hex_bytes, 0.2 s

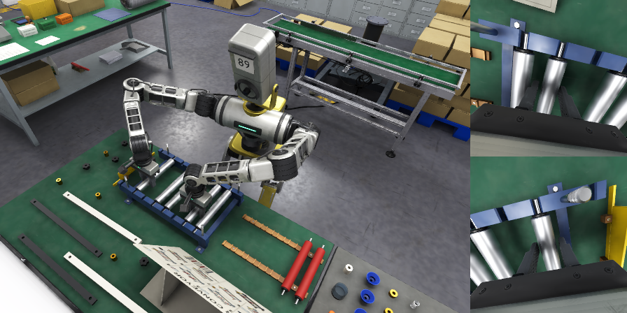R -309 934 763, 0 100 0, -84 0 55, 39. L -99 934 626, 0 100 0, -84 0 55, 39. Base. Camera 997, 3 71 70, 100 -5 0

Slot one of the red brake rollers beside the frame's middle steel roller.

7FF8047D48008008009958007FF7BF800800800A4E800800800
